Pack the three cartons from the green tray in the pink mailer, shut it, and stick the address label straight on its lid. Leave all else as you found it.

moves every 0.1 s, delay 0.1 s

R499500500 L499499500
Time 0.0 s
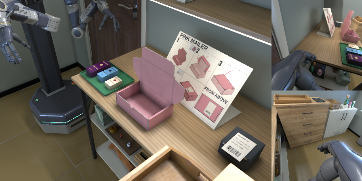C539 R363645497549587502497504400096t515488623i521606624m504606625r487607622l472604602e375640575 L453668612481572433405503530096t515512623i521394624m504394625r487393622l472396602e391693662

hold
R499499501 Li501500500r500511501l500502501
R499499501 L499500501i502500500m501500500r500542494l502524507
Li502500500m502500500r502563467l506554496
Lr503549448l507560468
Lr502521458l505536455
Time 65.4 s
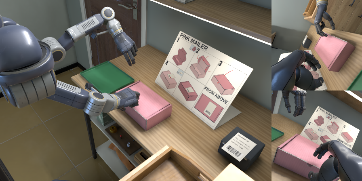C539 R494672439521590538576461552038t515520625i524573626m506573626r490540566l479539560e395607406 L492655495534594506459510591024t515473624i523434625m506434625r490460566l479461560e407630477

R539485494499522495500t500503500i500497500m500496500r500500499l501500500
R543488495499524494500i500499500m500500501r500500501l500500501
R544488495499525494500t501512498i499493499m500494499r500500499l500500499
R543489493499525494500t500501500i500499500m500499500r500500501l500500501
R544490491498525493500t501510497i500494499m500493498r500500499l500500499
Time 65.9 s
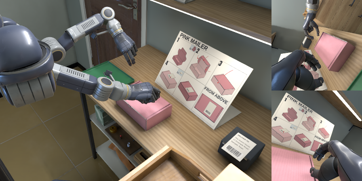C539 R519664436543588521587454515019t516533623i523566624m506567624r490540565l479539559e403603414 L492655495534594506459510591024t515473624i523434625m506434625r490460566l479461560e407630477

R544491485498523493500t499494502i501502501m500501501r500500501l500500501
R542494477498520493500
R539499469498515494500i500502501
R534502462497510495500
R530503457497508495500t500499500e522527492
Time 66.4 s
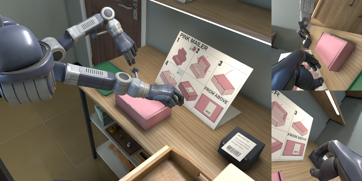C539 R542662421557582500582444489025t515527625i524567626m506567625r490540566l479539560e417613416 L492655495534594506459510590024t515473624i523434625m506434625r490460566l479461560e407630476

R528504457497507495500e522528489
R527505457497506495500
R527504456497506495500
R528504456497506495500
R528505457497506495500t500502500i500499500
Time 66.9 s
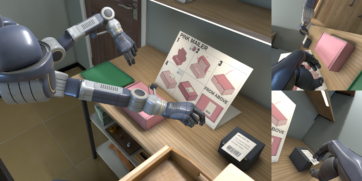C539 R559664397563577487575436482026t515527625i524567626m506567625r490540566l479539560e430627409 L492655495534594506459510590024t515473624i523434625m506434625r490460566l479461560e407630476

R528511462497505492500t500504499i500498500m500499500
R527520471496504488500t501509498i500496499m500497499r500501498l500500498
R522526480496502486500t500499500i500499500m500498500r500501500l501500500
R515528488496501487500t500497500r500500501
R507521494497500490500t500496501l500500501
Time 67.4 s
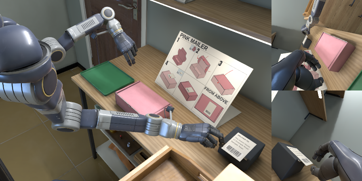C539 R573675382576561478559421483021t515530624i524565625m506565625r490541566l479539559e443646385 L492655495534594506459509591024t515473624i523434625m506434625r490460566l479461560e407630476

R502508499
hold
hold
hold
R499499499
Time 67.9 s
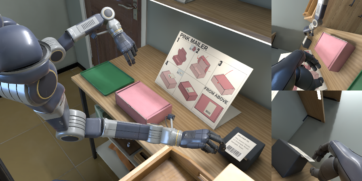C539 R574677382579557477555418484022t515528624i524565626m506565625r490540566l479539560e445647382 L492655495534594506459510591024t515473624i523434625m506434625r490460566l479461560e407630476

hold
R498499500
hold
hold
R501499499t500501500i500499500
R508501498500498500500m500499500
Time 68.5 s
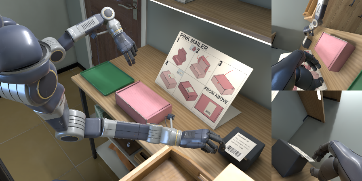C539 R574677382579557477555418484022t515528624i524565626m506565625r490540566l479539560e445647382 L492655495534594506459510591024t515473624i523434625m506434625r490460566l479461560e407630476

R516502497500497500500m500501500
R518503495501498500500t500505499i500497499m500498499r500500499l500500499
R515502495501498500500t500503500i500496500m500497500r499500500l501500500
R510501496t500504500i500495500m500496500
R507499497t500503500i500496500m500496500
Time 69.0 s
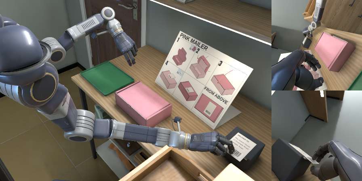C539 R582679381579558481556418486014t515532624i524560625m506562625r490540566l479539560e454646381 L492655495534594506459509591024t515473624i523434625m506434625r490460566l479461560e407630476

R505498498t500504500i500495500m500496500
R503499498t499504500i500495500m500496500r501500500
Rt499504500i500495500m500496500
Rt500504500i500501500m500496500
Rt500499500m500496500
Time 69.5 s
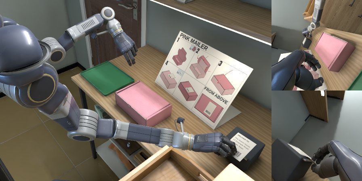C539 R584678380580558481556418486004t515537625i524556626m506556625r490540566l479539560e456645381 L492655495534594506459510591024t515473624i523434625m506434625r490460566l479461560e407630476

R500500499t500501499i500499499m500501500
Rt501506498i499495499m500498499r500500499l500500499
Rt501508498i499494499m500497499r500500497l500500498
Rm500496499l500500497
Rt500508497i499495498m500496498r500500497
